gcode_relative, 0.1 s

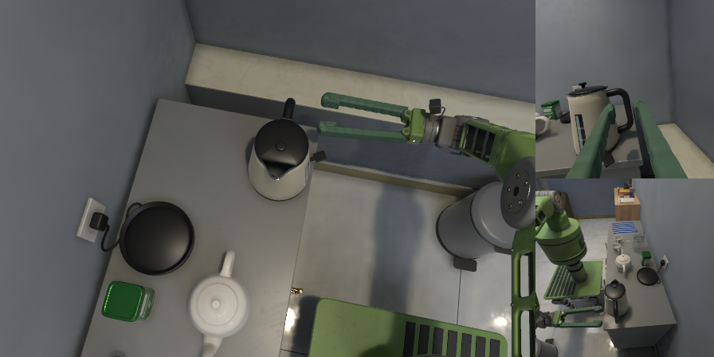R 385 -647 966, 100 1 -7, 1 -100 0, 48. Camera 441 -187 1900, 5 -28 -96, -98 -20 1

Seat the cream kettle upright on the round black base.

G91 G1 X0.8 Y0.0 Z-0.8 A0.1 B-0.3 C0.1 S47.8
